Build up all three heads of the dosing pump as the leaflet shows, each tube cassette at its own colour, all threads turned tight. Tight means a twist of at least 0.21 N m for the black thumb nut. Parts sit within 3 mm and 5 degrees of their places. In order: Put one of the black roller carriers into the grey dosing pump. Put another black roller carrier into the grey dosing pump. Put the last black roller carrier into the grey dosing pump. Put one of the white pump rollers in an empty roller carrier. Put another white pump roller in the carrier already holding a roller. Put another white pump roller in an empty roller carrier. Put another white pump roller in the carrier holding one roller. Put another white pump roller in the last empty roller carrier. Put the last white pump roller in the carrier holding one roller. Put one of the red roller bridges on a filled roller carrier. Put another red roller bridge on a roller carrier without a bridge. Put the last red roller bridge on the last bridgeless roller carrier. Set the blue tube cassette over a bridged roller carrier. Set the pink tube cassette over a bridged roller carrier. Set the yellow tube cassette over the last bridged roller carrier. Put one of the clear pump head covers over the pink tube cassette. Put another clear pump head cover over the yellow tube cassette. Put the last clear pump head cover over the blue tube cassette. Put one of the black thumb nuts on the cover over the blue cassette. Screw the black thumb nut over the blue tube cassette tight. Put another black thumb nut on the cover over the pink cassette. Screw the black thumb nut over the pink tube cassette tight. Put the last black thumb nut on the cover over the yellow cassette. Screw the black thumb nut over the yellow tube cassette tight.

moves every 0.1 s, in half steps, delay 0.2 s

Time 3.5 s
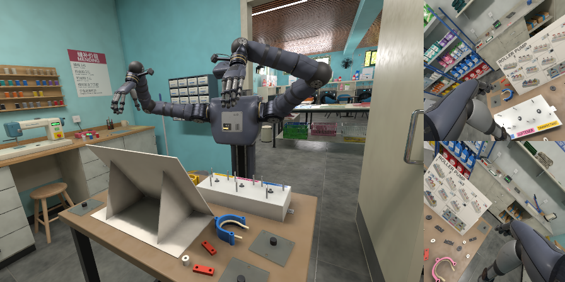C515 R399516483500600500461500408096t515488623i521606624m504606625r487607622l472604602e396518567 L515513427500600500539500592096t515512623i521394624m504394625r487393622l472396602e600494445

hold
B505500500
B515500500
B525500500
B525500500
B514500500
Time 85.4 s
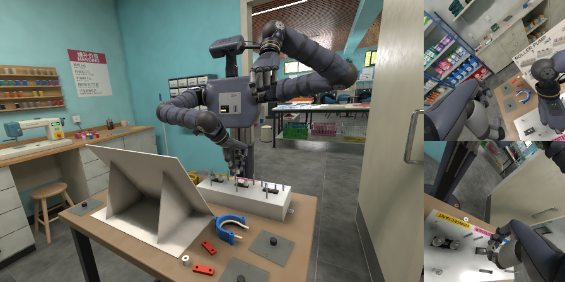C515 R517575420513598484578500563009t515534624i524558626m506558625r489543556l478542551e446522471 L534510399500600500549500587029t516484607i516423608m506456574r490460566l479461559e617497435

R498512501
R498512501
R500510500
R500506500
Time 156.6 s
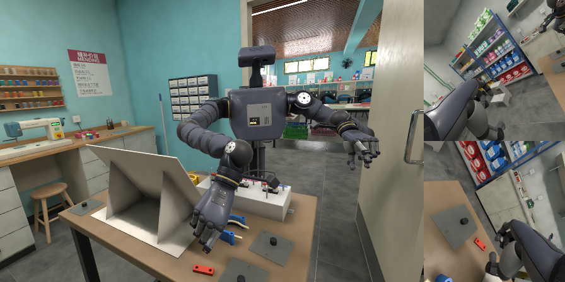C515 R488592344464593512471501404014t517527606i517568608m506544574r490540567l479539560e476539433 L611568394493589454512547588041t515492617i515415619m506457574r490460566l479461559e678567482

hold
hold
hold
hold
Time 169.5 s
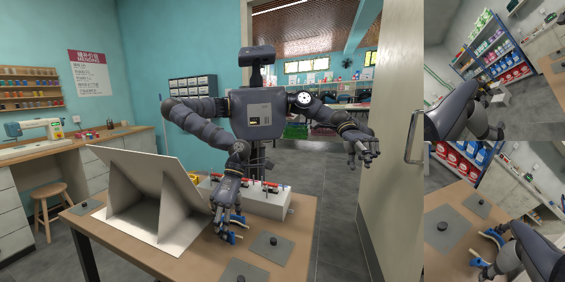C515 R506598375500600500445500416093t515492624i523604625m506595626r490540566l478539560e460516439 L611567394493589454512547588041t515492617i515415619m506457574r490460566l479461559e678566482

hold
Ri500499500m500495499
Rm500495499
Rm500495500
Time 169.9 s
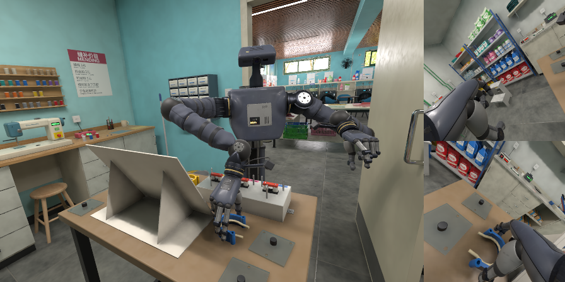C515 R506598375500600500445500416091t515491624i523604625m506590625r490540566l478539560e460516439 L611568394493589454512547588041t515492617i515415619m506457574r490460566l479461559e678566482

Rm500495500
Rt500506501i500496501m500499500
Rt500513503i500492502m500497500r500500498l501500498
Rt500520503i500490502m500494499r500500497
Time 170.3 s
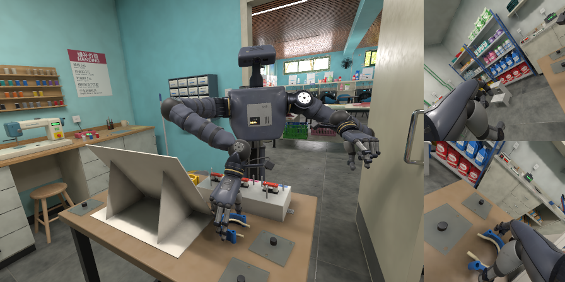C515 R506598375500600500445500416089t515490624i523604625m506586625r490540566l478539560e460516439 L611568394493589454512547588041t515492617i515415619m506457574r490460566l479461559e678566482

Rt500518503i500491502m500490499l501500497
R500498500t499515502r500500497
R500490500500498500500t499512501m500486498r500500497l501500497
R500478500500494500500t499513501i500498500r500500497
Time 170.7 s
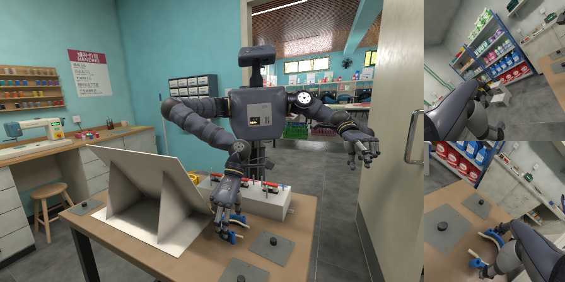C515 R506598375500600500445500416078t516498626i523593627m506590625r490540564l479539557e460516439 L611567394493589454512547588041t515492617i515415619m506457574r490460566l479461559e678566482

R504464503500484500500r500500497l500500498
R506456506500472500500r500500497l500500498
R511454512500464500500
R517454514500462500500t498513501r500501497l500501498
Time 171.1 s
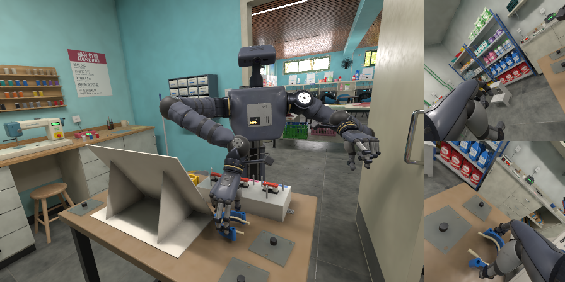C515 R506592375499600500452500412078t516498625i523592627m506589625r490540560l479540555e457513442 L611568394493589454512546588041t515492617i515415619m506457574r490460566l479461559e678566482

R523460517500462500500e481472519
R527464520500464500500
R530466522502464499500r499501499l500501499
R531468524502464499500
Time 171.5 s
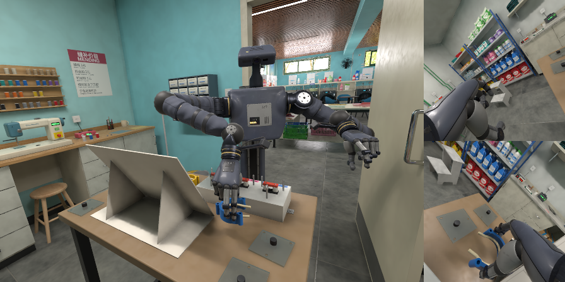C515 R510583378499600500479499402078t515498625i523592627m506589625r490541557l479540552e452508446 L611568394493589454512547588041t515492617i515415619m506457574r490460566l479461559e678566482

R532472526500464500500
R532474526500464500500r500502499l500501499
R533476527500464500500
R536478528502464499500e493486508
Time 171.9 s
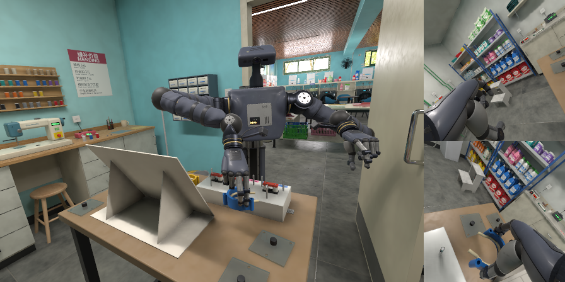C515 R517577384499600500505500400078t515498625i523592627m506589625r490541557l478541552e449505449 L611568394493589454512547588041t515492617i515415619m506457574r490460566l479461559e678566482

R535480526501462497500e496482509
R535480526499462498500e497488506
R534482529500464500500
R536480528500464500500
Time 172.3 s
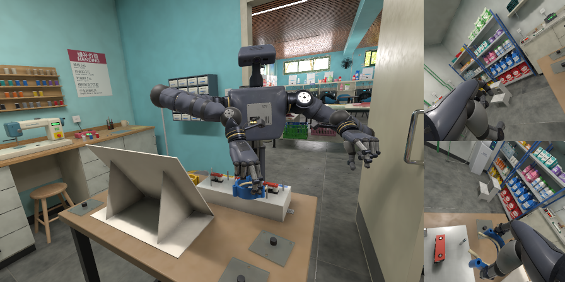C515 R526572390500600500536500407078t515498625i523592627m506589625r490543556l478542551e448502451 L611568394493589454512546588041t515492617i515415619m506457574r490460566l479461559e678566482

R536482528500464500500
R536482528500464500500
R537484530502464499500
R537486530502464499500
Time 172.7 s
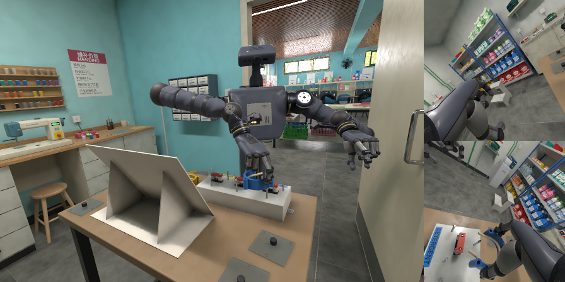C515 R532568395500600499557500418078t515498625i523592627m506589625r490543556l478542551e449501451 L611568394493589454512547588041t515492617i515415619m506457574r490460566l479461559e678566482

R537488530500464500500
R538492527500464500500e513496491
R531502524502468499500
R520508516500474500500t500513502
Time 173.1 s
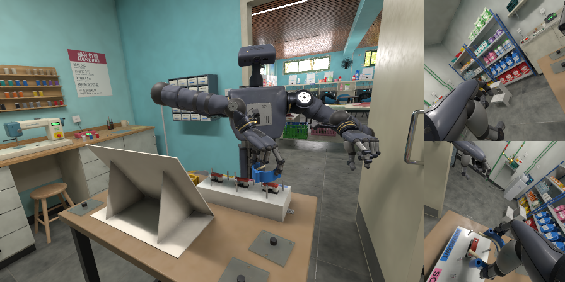C515 R541566402500600499577500436078t515498625i523592627m506589625r490543556l478542551e451501449 L611568394493589454512547588041t515492617i515415619m506457574r490460566l479461559e678566482

R512508509500486500500
hold
hold
R498500501
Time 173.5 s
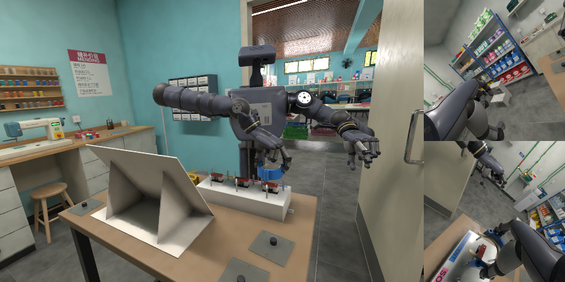C515 R545567405500600500586500448078t515497625i523592627m506589625r490543556l478542551e452502448 L611568394493589454512547588041t515492617i515415619m506457574r490460566l479461559e678566482

R500502500
R502508499498502501500
R504514500496504502500
R503514501
R501510502
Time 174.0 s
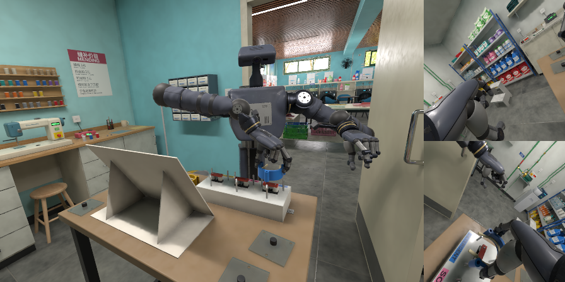C515 R545568405499600499585500447078t515497625i523592627m506589625r490543556l478542551e453502447 L611568394493589454512547588041t515492617i515415619m506457574r490460566l479461559e678566482

R500508500
R500508500
R500510500
R500510500
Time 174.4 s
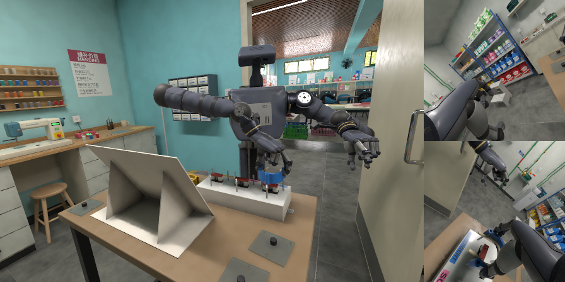C515 R545570405499600498585500447078t515497625i523592627m506589625r490543556l478542551e453503447 L611568394493589454512547588041t515492617i515415619m506457574r490460566l479461559e678566482

hold
hold
Rt499512501
hold
